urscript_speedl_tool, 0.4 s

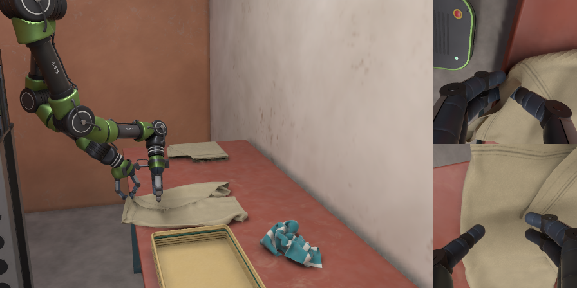R -219 643 1552, 1 100 0, -17 1 99, 50, tips 0 -34 146, 12 33 147, -12 33 147. L -348 696 1654, 18 98 -1, 91 -17 38, 0, tips 0 5 142, 12 -8 145, -12 -8 145. Base. Camera 1539, 0 28 96, 100 0 0

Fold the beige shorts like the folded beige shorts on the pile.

speedl(in_tool([-0.015, 0.047, 0.023, 0.01, 0.00, 0.67]), a=5) # right
rq_move(154) # right
set_thumb([0.000, 0.000, 0.000]) # right
set_index([0.000, 0.000, 0.000]) # right
set_middle([0.000, 0.000, 0.000]) # right
speedl(in_tool([0.000, 0.000, 0.000, 0.00, 0.00, 0.00]), a=5) # left
rq_move(255) # left
set_thumb([0.000, 0.000, 0.000]) # left
set_index([0.000, 0.000, 0.000]) # left
set_middle([0.000, 0.000, 0.000]) # left
set_base([0.000, 0.000, 0.000])
